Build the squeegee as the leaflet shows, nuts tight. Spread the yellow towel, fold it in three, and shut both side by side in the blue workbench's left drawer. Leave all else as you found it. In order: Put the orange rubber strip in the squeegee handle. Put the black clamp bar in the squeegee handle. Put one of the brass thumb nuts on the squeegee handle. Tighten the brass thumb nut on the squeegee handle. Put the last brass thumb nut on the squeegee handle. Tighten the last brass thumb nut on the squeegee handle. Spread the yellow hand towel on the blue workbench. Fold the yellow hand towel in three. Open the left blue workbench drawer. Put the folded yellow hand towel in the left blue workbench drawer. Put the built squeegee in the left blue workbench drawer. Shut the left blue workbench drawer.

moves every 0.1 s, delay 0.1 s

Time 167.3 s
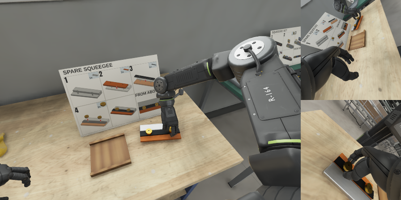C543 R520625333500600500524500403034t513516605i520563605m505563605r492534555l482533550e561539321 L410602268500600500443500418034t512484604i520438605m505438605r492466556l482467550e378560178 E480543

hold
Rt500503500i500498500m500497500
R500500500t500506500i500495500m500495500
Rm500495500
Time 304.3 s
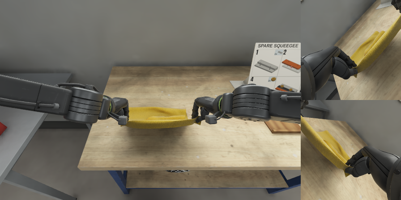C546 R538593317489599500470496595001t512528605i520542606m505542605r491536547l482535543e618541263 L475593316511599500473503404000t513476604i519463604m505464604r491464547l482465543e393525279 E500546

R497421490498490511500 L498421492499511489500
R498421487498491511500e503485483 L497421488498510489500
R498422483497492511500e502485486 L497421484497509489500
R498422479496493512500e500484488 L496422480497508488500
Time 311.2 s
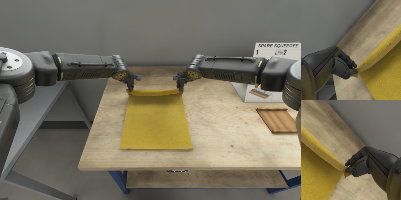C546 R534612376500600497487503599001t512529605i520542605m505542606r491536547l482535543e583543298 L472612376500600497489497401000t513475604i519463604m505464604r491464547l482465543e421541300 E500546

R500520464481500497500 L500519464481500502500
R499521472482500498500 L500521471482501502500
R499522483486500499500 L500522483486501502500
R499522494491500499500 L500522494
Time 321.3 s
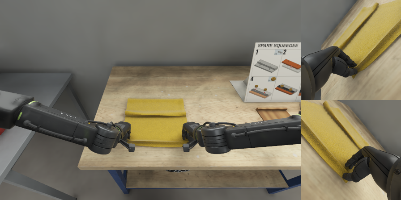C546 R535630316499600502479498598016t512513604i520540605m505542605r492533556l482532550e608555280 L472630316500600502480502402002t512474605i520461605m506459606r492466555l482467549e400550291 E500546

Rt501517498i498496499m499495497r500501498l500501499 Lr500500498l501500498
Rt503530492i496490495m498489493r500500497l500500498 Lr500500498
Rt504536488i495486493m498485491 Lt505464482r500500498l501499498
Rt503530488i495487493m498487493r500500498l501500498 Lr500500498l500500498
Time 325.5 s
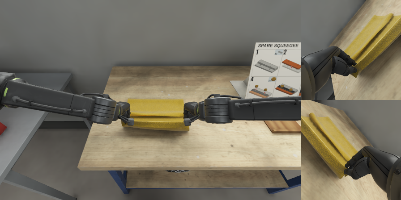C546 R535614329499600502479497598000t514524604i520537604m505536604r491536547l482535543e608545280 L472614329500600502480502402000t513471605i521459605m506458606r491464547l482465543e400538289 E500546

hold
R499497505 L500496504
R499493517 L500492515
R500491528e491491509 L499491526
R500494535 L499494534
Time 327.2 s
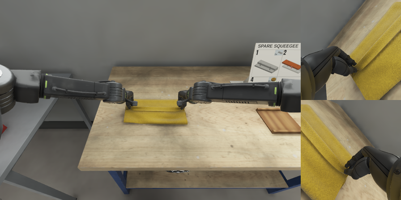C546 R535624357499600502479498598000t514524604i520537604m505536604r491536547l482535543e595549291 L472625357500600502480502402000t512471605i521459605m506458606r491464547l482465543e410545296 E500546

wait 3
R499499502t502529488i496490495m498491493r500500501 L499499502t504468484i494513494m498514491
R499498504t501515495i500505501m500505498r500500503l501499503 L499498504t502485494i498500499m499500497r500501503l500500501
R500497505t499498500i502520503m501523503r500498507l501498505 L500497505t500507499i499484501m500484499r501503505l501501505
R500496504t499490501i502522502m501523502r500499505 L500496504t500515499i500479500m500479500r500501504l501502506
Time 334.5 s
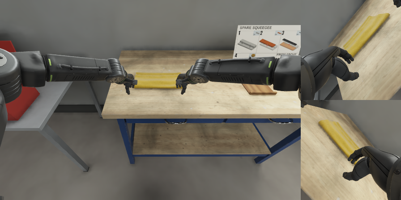C546 R535611373499600503479497598036t513515605i520564606m505564605r492534555l482532550e586539295 L472611372501600503480503402036t512485604i520436606m505436605r492466555l482467550e417538298 E500546

R505502487508493501500t500501500i500498500e520511490
R509505475515487503500t500505499i499496499m500497499l501500499e540521477
R512511461520484504500t500502500i500498500m500498500l501500500e553534466
R512515452522486505500t500504500i500497500m500498500e555543459
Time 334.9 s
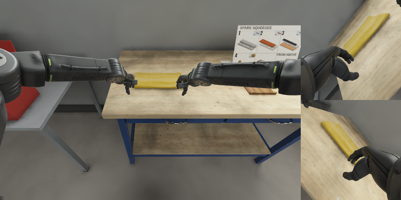C546 R536612370498600510473490596034t513516604i520562606m505564605r492534555l482532550e592541292 L472611372501600503480503402036t512485604i520436606m505436605r492466555l482467550e417538298 E500546

R510521444522490505500t500499500i500501500e550551453 Le502501501
R508526439522494506500t500499500e543556449
R507531438522498505500e534555449
R506534438522500505500e525553450
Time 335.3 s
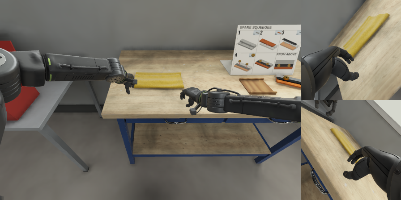C546 R539618355490594532463466586031t513518604i520561605m505562605r492534555l482532550e609556278 L472611372501600503480503402036t512485604i520436606m505436605r492466555l482467550e417538298 E500546

R505539442523501506500e515549457
R503543447524502507500
R502550460526502509500
R499555475528501512500e481555490
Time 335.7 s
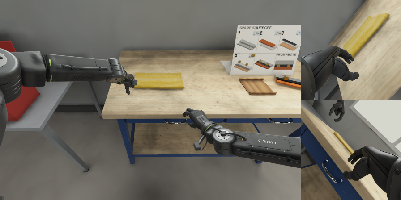C546 R541629339486584552465447577032t513517604i520562605m505561605r492534555l482532550e615573264 L472611372501600503480503402036t512485604i520436606m505436605r492466555l482467550e417538299 E500546

R496554501528498515500
R493548521525494517500
R491535529518493513500
R490524528510495508500
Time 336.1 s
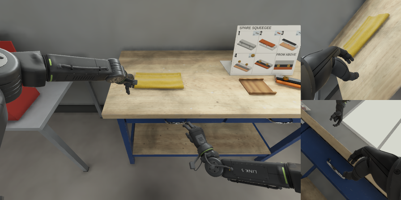C546 R541645335477562575476422558032t513517604i520562605m505561605r492534555l482532550e607590263 L472611373501600503480503402036t512485604i520436606m505436605r492466555l482467550e417538299 E500546

R491516524505498504500
R492512520
R494508513
hold
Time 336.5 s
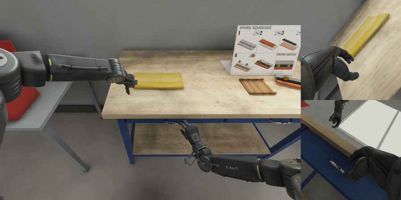C546 R538654345467549580481413546032t513517604i520562605m505561605r492534555l482532550e598598268 L472611372501600503480503402036t512485604i520436606m505436605r492466555l482467550e417538299 E500546

R498501502
hold
hold
R498502505
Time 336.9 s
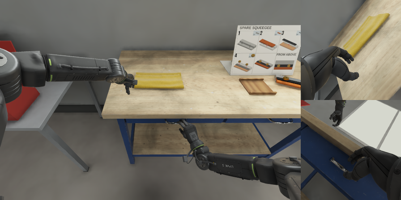C546 R537655347467549580481413546032t513517604i520562605m505561605r492534555l482532550e596599269 L472611372501600503480503402036t512485604i520436606m505436605r492466555l482467550e417538299 E500546

R496506510
R494508514
R494509516
R494509518
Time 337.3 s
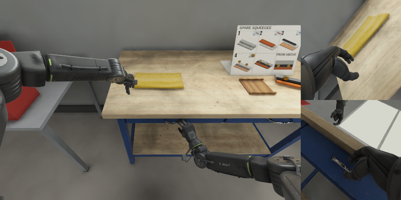C546 R536657350467549581481413545031t513517604i520562605m505560605r492534555l482532550e593600271 L472611372501600503480503402036t512485604i520436606m505436605r492466555l482467550e417538299 E500546

R494509517m500502500
R495506511
hold
hold
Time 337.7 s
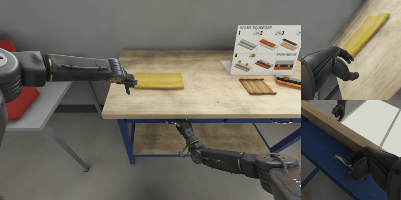C546 R534660355467549581481413546032t513517604i520562605m505562605r492534555l482532550e587603273 L472611372501600503480503402036t512485604i520436606m505436605r492466555l482467550e417538298 E500546

hold
R500499499
hold
Rt500505500i500495500m500495500
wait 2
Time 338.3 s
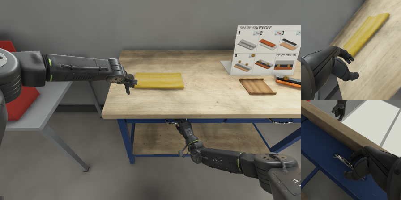C546 R534660355467549580481413546030t513518604i520561605m505561605r492534555l482532550e587603274 L472611372501600503480503402036t512485604i520436606m505436605r492466555l482467550e417538298 E500546

Rt500504500i500495500m500495500
Rt500504500i500495500m500495500
Ri500495500
Rt500504500i500495500m500495500
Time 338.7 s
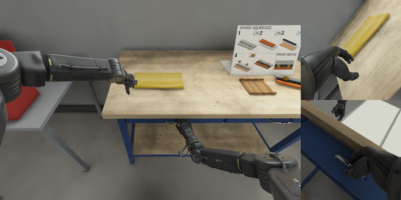C546 R534660355467549580481413546020t513523604i520556605m505556605r492534555l482532550e587603274 L472611372501600503480503402036t512485604i520436606m505436605r492466555l482467550e417538299 E500546

Rt500504500i500495500m500495500
Rt500504500i500495500m500495500
Rt500504500i500500499m500495500
Rt500504500i500500499m500495500
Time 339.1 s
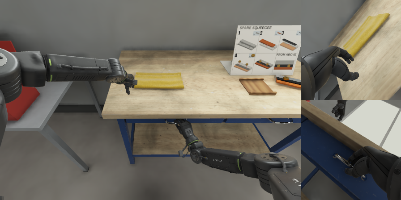C546 R534660355467549580481413546009t513528604i520550606m505549605r492534555l482532550e587603274 L472611372501600503480503402036t512485604i520436606m505436605r492466555l482467550e417538298 E500546

Rt500504500m500495500
Rt500504500m500496500
Rt500504500i500501500
hold
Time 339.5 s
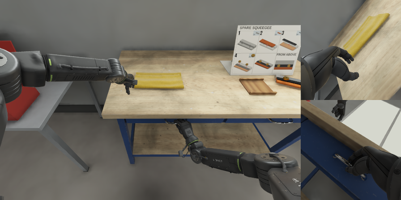C546 R534660355467549580481413546002t513532605i520551605m505543605r492534555l482532550e587603273 L472611372501600503480503402036t512485604i520436606m505436605r492466555l482467550e417538298 E500546

Rt501508497i499495499m500496498r500500499l500501499
Rt501514494i499492498m499493496r500500497l500500498
hold
Rt501516493i499492497m499493496l501500498
Rt502518491i498491496m500493495r500500498l501500498
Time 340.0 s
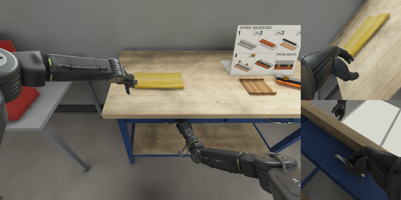C546 R534660355467550580481413546000t513535604i520550605m504540604r492534553l482533549e587603273 L472611372501600503480503402036t512485604i520436606m505436605r492466555l482467550e417538298 E500546

Rt502519491i498490496m500493495r500500498
Rt502522489i498489496m500492495r500500498l500500498
Rt502524487i498488495m499491494r500500498l500500498
Rt502526485i498487494m498490493r500500498
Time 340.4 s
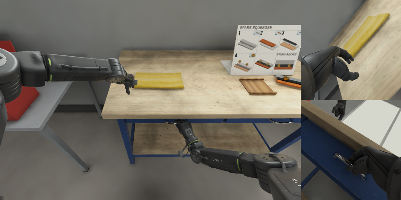C546 R534660355467550580481413546000t514536603i519548604m505539603r492534551l483533546e586603273 L472611372501600503480503402036t512485604i520436606m505436605r492466555l482467550e417538298 E500546

R499497496r500500498l500500498
R499497486m499490494r500501498l500501498
R499496475
R498496465t502525486e516497489
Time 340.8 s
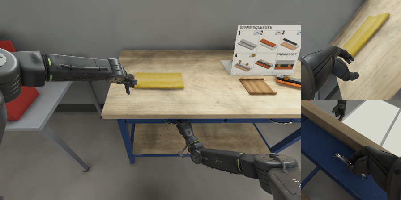C546 R534660354467550580481413546000t514537603i519548604m505538603r492534549l482533544e587603272 L472611372501600503480503402036t512485604i520436606m505436605r492466555l482467550e417538298 E500546

R498496457500499500500r500501499l500501499
R499496450497499499500m499489493
R499496446493499497500m499491494
R499496441490500496500i498488495r499501499l500501500
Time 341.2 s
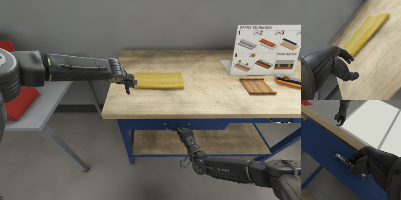C546 R534660341467551579481414548000t514537603i519548604m505537603r492535547l482534543e592602268 L471611372501600503480503402036t512485604i520436606m505436605r492466555l482467550e416538298 E500546

R498496436488500495500e530487476
R498496433487500495500e528486476
R498496431487499494500e525486477
R498496432486499494500t501525486
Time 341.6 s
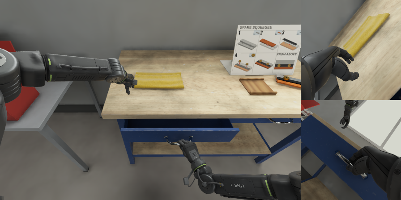C546 R534660321471564572477423559000t514537603i518547604m505537603r491536547l482535543e602598260 L471611372501600503480503402036t512485604i520436606m505436605r492466555l482467550e416538298 E500546

R498496434487499494500
R498496436486499495500
R498496437487499495500
R498496437487499495500e512492482
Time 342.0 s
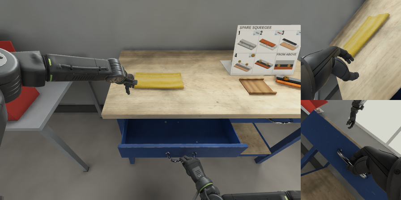C546 R534661300475575561472434570000t514537603i518547604m505537602r491536547l482535543e609595253 L471611372501600503480503402036t512485604i520436606m505436605r492466555l482467550e417538298 E500546

R498496438487500495500e510493484
R498496441487500495500t500525486
R498496448488500495500
R498496463
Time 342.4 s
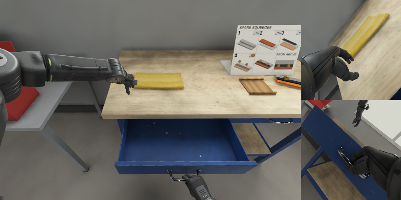C546 R534661281480585549468447579000t513537603i518547604m505537602r491536547l482535543e612593247 L471611372501600503480503402036t512485604i520436606m505436605r492466555l482467550e417538298 E500546

hold
Ri500490496
hold
Rt499525486
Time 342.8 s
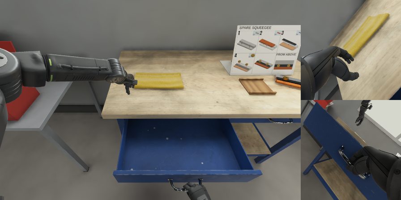C546 R534661275482587545467451581000t513537603i518546603m505536602r491536547l482535543e613593245 L471611372501600503480503402036t512485604i520436606m505436605r492466555l482467550e417538299 E500546

hold
Rt499513494i499495498m500496497
Rt501500500i499500500m500499500
Rt500499500i500501500m500501500
Rt500499500i500501500m501502500
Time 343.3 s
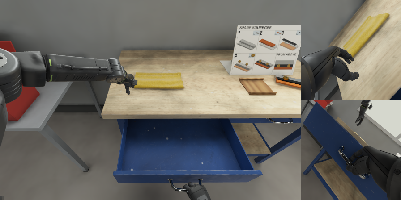C546 R534661274482587545467452581000t513536603i518547604m503536602r491536547l482535543e613593244 L471611372501600503480503402036t512485604i520436606m505436605r492466555l482467550e417538298 E500546

Rt500499500i500502500m500502500
Rt500499499i500502499m500503499
R499499498t499491500i501510500m501516501r500499503l500498502
Rt499483500i501518501m501522501l500499502
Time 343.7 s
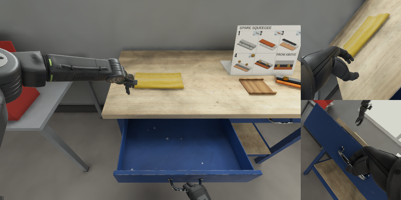C546 R534660274481587545467452581000t514532604i518550604m504540603r491536547l482535543e613593244 L472611372501600503480503402036t512485604i520436606m505436605r492466555l482467550e417538299 E500546

Rt499477500i501524500m502525500r500498506l501498505
Rt500481501i501518501m501520501r500500504l500500503
Rt500489500i500507500m500511501r500500503l500500502
Ri500499500r500500502l500500501
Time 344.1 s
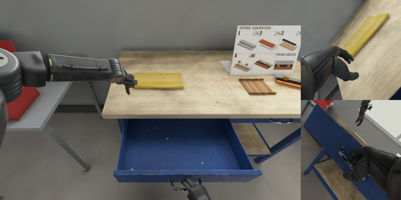C546 R534660274481588545467452581045t513512604i520573605m506566604r491534552l482533547e613593245 L472611373501600503480503402036t512485604i520436606m505436605r492466555l482467550e417539299 E500546

Rt500499500i500496500l500500501
Ri500497500
Rm499502500r500500501l501500501
Rm499502501r500500501l501500501
Rm499503501
Rl500500501
Rr500499501
R500498499
R501496498
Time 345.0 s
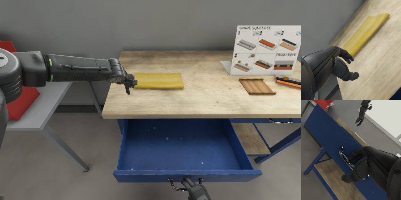C546 R534660274481587545467452581050t513508604i520571605m505570606r491534555l482533549e613593245 L472611373501600503480503402036t512485604i520436606m505436605r492466555l482467550e417539299 E500546

R502492496m500503500
R502487493
R503482490
R503482490m500499500
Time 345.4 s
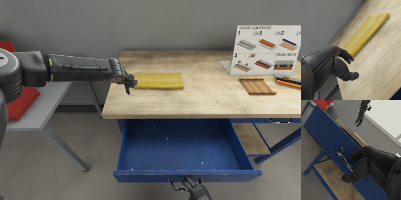C546 R535658273482588545467452581051t513508604i520571605m505572606r491534556l482533550e614592244 L472611373501600503480503402036t512485604i520436606m505436605r492466555l482467550e417539299 E500546

hold
Rm500498500
hold
hold
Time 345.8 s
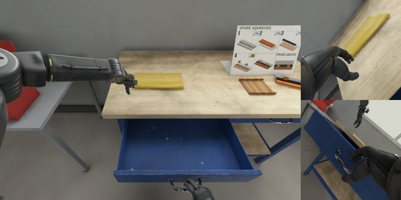C546 R536654271482588545467452581051t513508604i520571605m505571606r491534556l482533550e616589242 L472611373501600503480503402036t512485604i520436606m505436605r492466555l482467550e417539299 E500546

R500484497t500498500i500503500m500503500 L493499493499510501500t500503500i500497500m500497500
R501469495t500496500i500504500m500504500 L487499486498521503500t500508500i500492500m500492500
R501456494 L483498481498530504500t500511500i500490500m500490500
R501457494501499500500 L483498480498532504500
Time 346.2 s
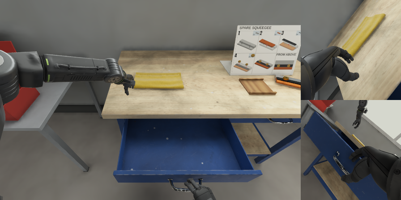C546 R536650270482588545467452581054t513506604i520573605m505573606r491534556l482533550e617587241 L470611371499600502471502404042t512487604i520433606m505433605r492466555l482467550e414538298 E500546

R500469496 L488499485499524503500
R500483498 L494499491
hold
hold
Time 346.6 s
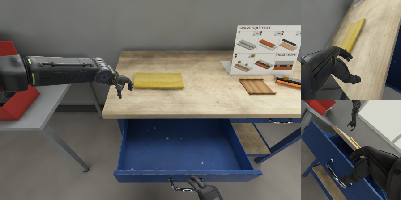C546 R537640269481587545466452581058t513504604i520575605m505575606r491534556l482533550e621580239 L466611366496600501446499416057t512496604i520426606m505426605r492466555l482467550e408539295 E500546

hold
hold
R497492514504494502500 L493501492501510501500
R493484530508487504500 L487502485501519502500
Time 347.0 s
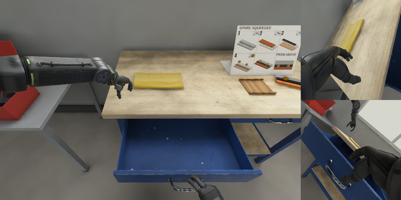C546 R536639269481587545466451580058t513504604i520575605m505575606r491534556l482533550e621580238 L466611366496600501444498417058t512496604i520426606m505426605r492466555l482467550e407540295 E500546

R491478542512482506500 L485502482501528502500
R490478546512481506500e506478511 L486502483501533501500
R495485548507486502500 L489501486501536499500
R499494551502492496500 L490501489501538497500
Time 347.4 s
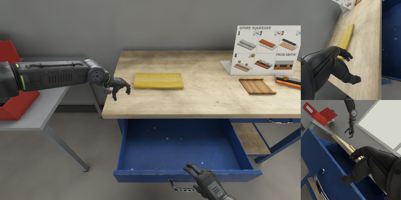C546 R534634279471582549458443571058t513504604i520575605m505575606r491533556l482533550e623574240 L462612362494600503428498431058t512496604i520426606m505426605r492466555l482467550e401544291 E500546

R503501558497496490500 L489501492500539494500
R505503565494498485500 L487503495499539491500e505531504
R505502570493498482500 L482506498498536487500
R504499571492497480500 L479508499497532485500
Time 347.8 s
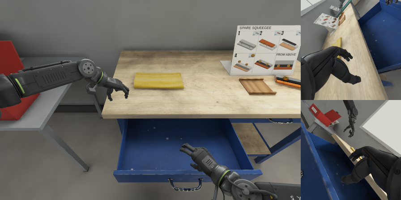C546 R534633300472584547447446565058t513504604i520575605m505575606r491533556l482533550e622572247 L458612359500600505404502472058t512496604i520426606m505426605r492466555l482467550e399554290 E500546

R503494569492495478500e484481554 L483506499498522488500
R501488565492493476500e479470560 L490503499
R499479559493491473500e474455563
R496471551492488471500
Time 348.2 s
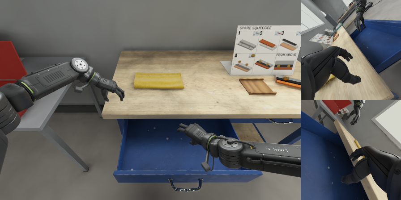C546 R536633320488591539435463567058t513504604i520575605m505575606r491533556l482533550e618567263 L454615358514599500401514499058t512496604i520426606m505426605r492466555l482467550e402561291 E500546

R494462539492484472500
R492457529491481475500e464430541
R493459519490480482500e470440526
R493465513489480490500e476455516
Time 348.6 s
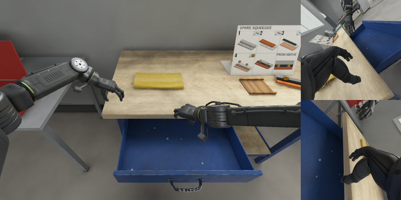C546 R535625336512594531418491557058t513504604i520575605m505575606r491533556l482533550e607548280 L453615358515599500401515501058t512496604i520426606m505426605r492466555l482467550e403561291 E500546

R494473511490482497500e484476510
R494481511491483502500e491494507
R495487513491484505500e495509507
R496493516490483508500
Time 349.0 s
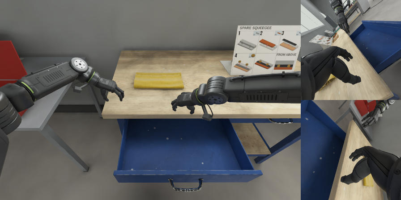C546 R533613341517596523407508536058t513504604i520575605m505575606r491533556l482533550e602537284 L453614358515599500401515500058t512496604i520426606m505426605r492466555l482467550e403561292 E500546

R497497524488482512500
R498501531487480515500
R499505536487480518500
R499508536489482519500
